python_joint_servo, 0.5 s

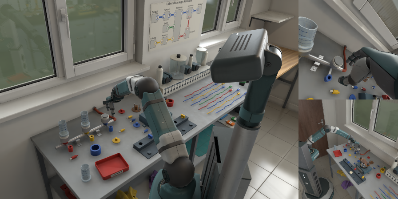R joints 55 48 77 17 0, 476 -569 151, 0 -1 -100, 57 -82 1, 53, tips 15 13 124, 21 80 126, 4 81 125. Torso joints 653. Base. Camera 115 641 1025, 9 -85 -53, -99 -14 5
arm.servo_j([0.961, 0.844, 1.344, 0.300, -0.001])
arm.gripper.move(0.053)
arm.move_thumb(0.015, 0.013, 0.124)
arm.move_index(0.021, 0.080, 0.126)
arm.move_middle(0.004, 0.081, 0.125)
torso.move(0.653)
base.move(0.000, 0.000, 0.000)

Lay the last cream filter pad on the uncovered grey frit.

arm.servo_j([1.095, 0.669, 1.744, 0.087, 0.004])
